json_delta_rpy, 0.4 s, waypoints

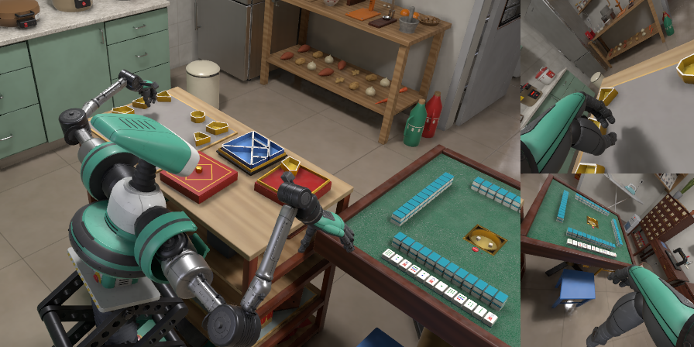R 393 -459 258, 1 1 -100, 94 -33 0, 96, tips 15 -12 123, 21 106 124, 4 106 125, -13 107 122, -28 104 102. L 477 758 72, 14 12 -98, -77 -62 -18, 13, tips 15 -33 124, 24 -61 125, 7 -62 125, -10 -40 66, -21 -39 59. Base. Camera -358 -1151 1194, 49 64 -58, 82 -57 6

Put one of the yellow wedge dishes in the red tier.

{"right": {"position": {"x": 0.0, "y": 1.7, "z": 0.7}, "rotation": {"roll": -0.2, "pitch": 0.0, "yaw": 0.0}}, "left": {"position": {"x": 0.0, "y": 1.3, "z": -1.3}, "rotation": {"roll": -0.1, "pitch": 0.0, "yaw": 0.0}, "thumb": {"thumb_x": 0.0, "thumb_y": 0.1, "thumb_z": 0.0}, "index": {"index_x": 0.0, "index_y": -0.1, "index_z": 0.0}, "middle": {"middle_x": 0.0, "middle_y": -0.1, "middle_z": 0.0}, "ring": {"ring_x": -0.1, "ring_y": -0.7, "ring_z": -0.4}, "little": {"little_x": 0.2, "little_y": 0.0, "little_z": 0.1}}, "base": {"forward": -14.8, "left": 65.3, "turn_left": 0.1}}
